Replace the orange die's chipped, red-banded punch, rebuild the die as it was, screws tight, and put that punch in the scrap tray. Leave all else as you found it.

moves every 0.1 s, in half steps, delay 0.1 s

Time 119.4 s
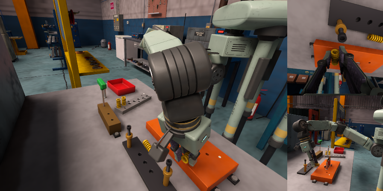C527 R530571311528593524434501575019e514514387

R499448504485496507500e491488530
R497450511480494509500e483492545
R494456521476494510500e476498561
R491464530474494511500e471504573
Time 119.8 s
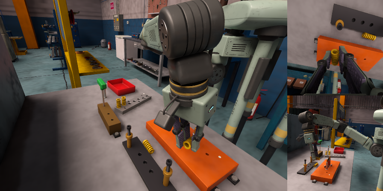C527 R529559313521597511431506572019e512511394

R487474538472492511500e468514582
R485486549471492514500e469518592
R481494559473492515500e467534599
R478498568473492515500e470544607
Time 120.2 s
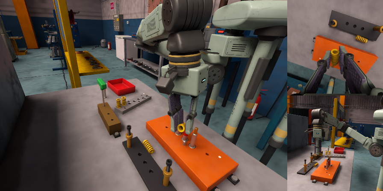C527 R526554322511599491427514566019e506513412

R474500574473492513500e481542616
R471500583473492515500e494538628
R467498591474492517500e504542635
R465498593474492517500e520540643
